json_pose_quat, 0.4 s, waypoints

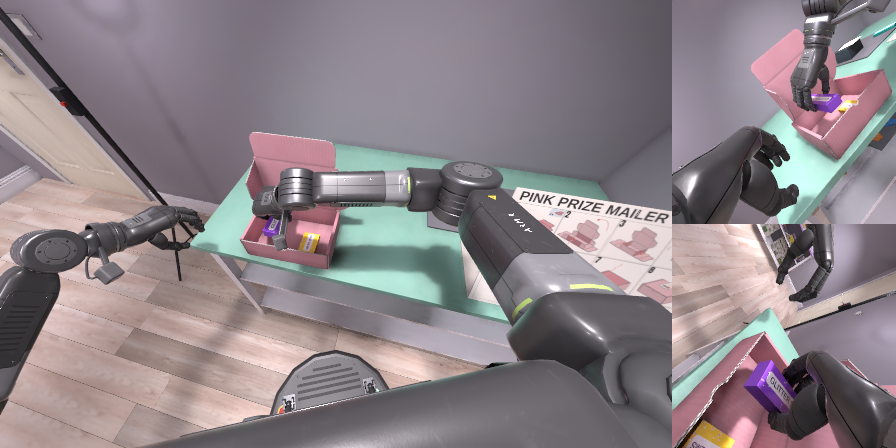R 503 75 910, 38 -15 -91, 38 93 0, 37, tips 15 19 125, 21 71 126, 4 71 125, -12 71 122, -27 68 110. L 460 284 931, 25 -23 -94, -70 63 -34, 34, tips 15 -22 124, 21 -71 125, 4 -72 125, -12 -72 121, -28 -74 110. Base. Head -10 50. Camera 82 -11 1390, 61 -11 -79, -17 -98 1
{"right": {"position": [0.503, 0.075, 0.910], "rotation": [0.203, 0.188, 0.960, -0.040], "gripper": 0.037, "thumb": [0.015, 0.019, 0.125], "index": [0.021, 0.071, 0.126], "middle": [0.004, 0.071, 0.125], "ring": [-0.012, 0.071, 0.122], "little": [-0.027, 0.068, 0.110]}, "left": {"position": [0.460, 0.284, 0.931], "rotation": [0.070, -0.399, 0.900, -0.160], "gripper": 0.034, "thumb": [0.015, -0.022, 0.124], "index": [0.021, -0.071, 0.125], "middle": [0.004, -0.072, 0.125], "ring": [-0.012, -0.072, 0.121], "little": [-0.028, -0.074, 0.110]}, "base": [0.000, 0.000, 0.000], "head": [-0.174, 0.873]}

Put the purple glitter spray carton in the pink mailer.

{"right": {"position": [0.504, 0.075, 0.845], "rotation": [0.203, 0.190, 0.960, -0.041], "gripper": 0.022, "thumb": [0.016, 0.032, 0.123], "index": [0.021, 0.066, 0.125], "middle": [0.004, 0.067, 0.124], "ring": [-0.012, 0.070, 0.122]}, "left": {"rotation": [0.072, -0.399, 0.900, -0.159], "middle": [0.004, -0.070, 0.125], "ring": [-0.012, -0.072, 0.122]}}
